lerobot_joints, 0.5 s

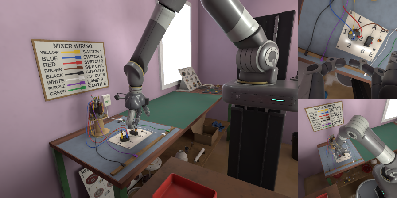R joints 29 39 -29 113 20 33 71, 366 -432 103, 1 -13 -99, -90 -43 5, 9, tips 0 -17 158, 30 124 158, 0 15 160, -30 125 157. Torso joints 790. Base. Camera 865 135 424, -71 -66 -25, -67 74 -7
{"j1.pos": 28.7, "j2.pos": 38.9, "j3.pos": -28.6, "j4.pos": 112.6, "j5.pos": 19.7, "j6.pos": 33.0, "j7.pos": 71.0, "grip.pos": 6, "thumb_x.pos": 0.0, "thumb_y.pos": -17.1, "thumb_z.pos": 157.8, "index_x.pos": 30.3, "index_y.pos": 124.0, "index_z.pos": 157.6, "middle_x.pos": 0.0, "middle_y.pos": 14.9, "middle_z.pos": 159.9, "ring_x.pos": -30.3, "ring_y.pos": 125.0, "ring_z.pos": 156.8, "t1.pos": 790.4, "forward.pos": 0.0, "left.pos": 0.0, "turn_left.pos": 0.0}

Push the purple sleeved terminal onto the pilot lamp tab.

{"j1.pos": 24.4, "j2.pos": 42.7, "j3.pos": -32.4, "j4.pos": 105.4, "j5.pos": 18.8, "j6.pos": 54.2, "j7.pos": 84.6, "grip.pos": 6, "thumb_x.pos": 0.0, "thumb_y.pos": -17.7, "thumb_z.pos": 158.5, "index_x.pos": 30.3, "index_y.pos": 124.6, "index_z.pos": 157.4, "middle_x.pos": 0.0, "middle_y.pos": 15.2, "middle_z.pos": 159.9, "ring_x.pos": -30.3, "ring_y.pos": 125.0, "ring_z.pos": 157.0, "t1.pos": 790.2, "forward.pos": 0.2, "left.pos": 0.0, "turn_left.pos": 0.0}
